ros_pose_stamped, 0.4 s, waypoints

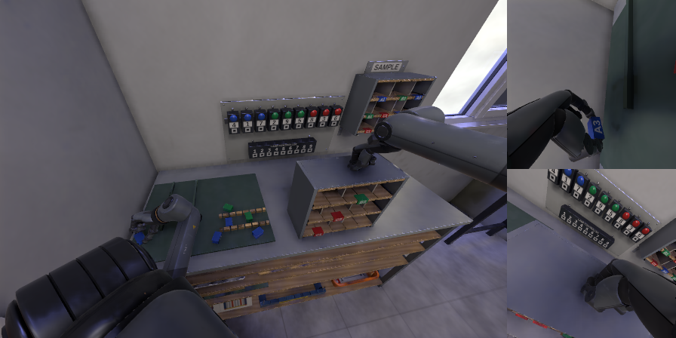R 687 35 280, -14 -7 -99, 76 63 -16, 0, tips 37 65 99, 25 44 64, 6 40 65, -13 37 59. L 140 592 59, -60 9 -80, 9 -98 -18, 17, tips 16 -23 123, 26 -69 125, 6 -45 64, -13 -42 57. Base. Head 37 38. Camera 113 51 644, 63 47 -61, 60 -80 0
right_pose: {position: {x: 0.6875, y: 0.0347, z: 0.2798}, orientation: {x: -0.423, y: -0.903, z: 0.064, w: 0.049}}
right_gripper: {position: 0.0000}
right_thumb: {thumb_x: 0.0367, thumb_y: 0.0648, thumb_z: 0.0992}
right_index: {index_x: 0.0250, index_y: 0.0443, index_z: 0.0638}
right_middle: {middle_x: 0.0056, middle_y: 0.0402, middle_z: 0.0648}
right_ring: {ring_x: -0.0130, ring_y: 0.0375, ring_z: 0.0593}
left_pose: {position: {x: 0.1401, y: 0.5918, z: 0.0588}, orientation: {x: -0.945, y: -0.073, z: 0.311, w: 0.071}}
left_gripper: {position: 0.0169}
left_thumb: {thumb_x: 0.0162, thumb_y: -0.0234, thumb_z: 0.1233}
left_index: {index_x: 0.0255, index_y: -0.0687, index_z: 0.1246}
left_middle: {middle_x: 0.0056, middle_y: -0.0449, middle_z: 0.0635}
left_ring: {ring_x: -0.0135, ring_y: -0.0419, ring_z: 0.0568}
base: {forward: 0.0000, left: 0.0000, turn_left: 0.000}
head: {pan: 0.641, tilt: 0.663}

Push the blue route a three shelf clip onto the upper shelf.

right_pose: {position: {x: 0.6869, y: 0.0312, z: 0.2540}, orientation: {x: -0.420, y: -0.902, z: 0.090, w: 0.049}}
right_thumb: {thumb_x: 0.0366, thumb_y: 0.0506, thumb_z: 0.1143}
right_index: {index_x: 0.0249, index_y: 0.0439, index_z: 0.0647}
right_middle: {middle_x: 0.0056, middle_y: 0.0399, middle_z: 0.0649}
right_ring: {ring_x: -0.0134, ring_y: 0.0375, ring_z: 0.0598}
left_pose: {position: {x: 0.1978, y: 0.5440, z: 0.0593}, orientation: {x: -0.923, y: 0.188, z: 0.297, w: 0.153}}
left_gripper: {position: 0.0016}
left_thumb: {thumb_x: 0.0181, thumb_y: -0.0373, thumb_z: 0.1204}
left_index: {index_x: 0.0245, index_y: -0.0554, index_z: 0.1212}
left_middle: {middle_x: 0.0056, middle_y: -0.0451, middle_z: 0.0636}
left_ring: {ring_x: -0.0134, ring_y: -0.0426, ring_z: 0.0564}
base: {forward: 0.0001, left: 0.0000, turn_left: 0.001}
